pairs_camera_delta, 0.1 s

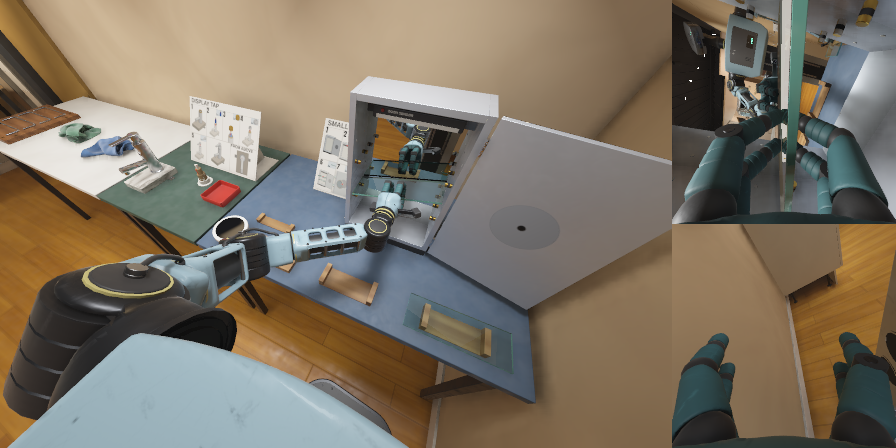R 144 796 453, -25 93 -27, -77 -3 63, 112, tips 19 -66 131, 19 66 131, -19 66 131, -19 -66 131. L 193 -112 704, 43 -63 64, 18 76 63, 0, tips 19 8 128, 19 -8 130, -19 -8 130, -19 7 129. Base. Camera 1478, 0 -65 -76

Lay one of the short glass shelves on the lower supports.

R: position x=+0 y=+0 z=+0 index index_x=+0 index_y=+0 index_z=+0 middle middle_x=+0 middle_y=+0 middle_z=+0 | L: position x=+1 y=+10 z=+13 rotation rx=+2.5 ry=-4.4 rz=+3.7 thumb thumb_x=+0 thumb_y=-22 thumb_z=-12 index index_x=+0 index_y=+39 index_z=-35 middle middle_x=+0 middle_y=+39 middle_z=-34 ring ring_x=+0 ring_y=-36 ring_z=-27 | base forward=+0 left=+0 turn_left=+0.0
